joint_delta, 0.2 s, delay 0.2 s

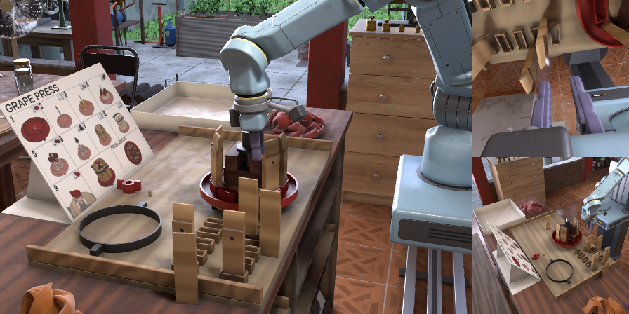R joints -72 41 -54 103 18 74 -22, 444 295 208, -10 -1 -99, 6 -100 0, 23. Torso joints 582. Base. Camera 167 1302 621, 28 -88 -37, -95 -30 0

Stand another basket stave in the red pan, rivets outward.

R493542499494558491561500 T501 B500500500
